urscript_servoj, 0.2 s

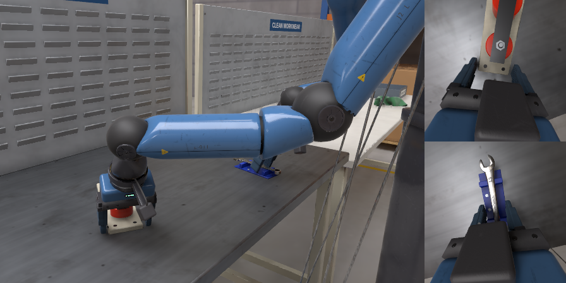R joints -35 -37 125 -25 -87 88, 242 -217 27, 26 -34 -91, -79 -61 0, 44. L joints -5 23 65 24 -79 -72, 599 83 20, 12 -40 -91, -96 -27 0, 79. Torso joints 785. Base. Camera 503 766 391, -11 -95 -28, -99 11 2
servoj([-0.6123, -0.6459, 2.1820, -0.4379, -1.5205, 1.5429]) # right
rq_move(136) # right
servoj([-0.0855, 0.4085, 1.1271, 0.4114, -1.3853, -1.2549]) # left
rq_move(40) # left
set_torso([0.785])
set_base([0.000, 0.000, 0.0000])

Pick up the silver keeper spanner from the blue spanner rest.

servoj([-0.6128, -0.6462, 2.1802, -0.4382, -1.5195, 1.5437]) # right
rq_move(245) # right
servoj([-0.0848, 0.4082, 1.1270, 0.4115, -1.3853, -1.2558]) # left
rq_move(129) # left
